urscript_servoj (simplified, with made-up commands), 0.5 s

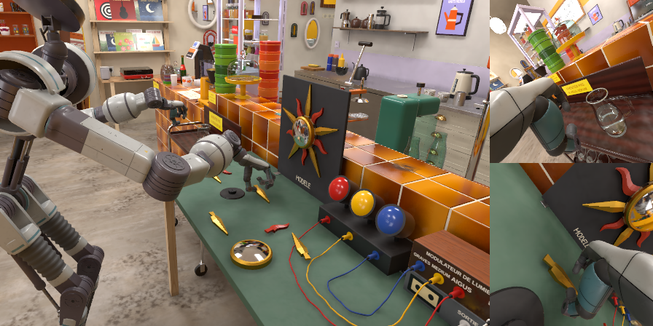R joints 84 15 -80 83 16 -80 49, 828 45 27, 16 -39 -91, 97 24 7, 20, tips 24 30 133, 25 87 135, 9 54 93. L joints -8 45 37 124 8 -74 58, 475 715 147, 23 28 -93, -52 -78 -36, 18, tips 24 -31 133, 25 -85 135, 9 -54 93. Torso joints 481. Base. Camera 572 -1304 707, 12 92 -38, 99 -12 2
right: servoj([1.4626, 0.2683, -1.4027, 1.4471, 0.2715, -1.4023, 0.8590])
right: rq_move(212)
right: set_thumb([0.024, 0.030, 0.133])
right: set_index([0.025, 0.087, 0.135])
right: set_middle([0.009, 0.054, 0.093])
left: servoj([-0.1341, 0.7825, 0.6463, 2.1694, 0.1423, -1.2921, 1.0181])
left: rq_move(217)
left: set_thumb([0.024, -0.031, 0.133])
left: set_index([0.025, -0.085, 0.135])
left: set_middle([0.009, -0.054, 0.093])
set_torso([0.481])
set_base([0.000, 0.000, 0.0000])

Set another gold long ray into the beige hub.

right: servoj([1.4454, 0.2460, -1.4284, 1.3896, 0.2443, -1.3459, 0.8737])
right: rq_move(210)
right: set_middle([0.009, 0.054, 0.092])
left: servoj([-0.1330, 0.7829, 0.6434, 2.1664, 0.1416, -1.2906, 1.0185])
left: set_middle([0.009, -0.054, 0.092])
set_base([0.000, 0.000, 0.0001])
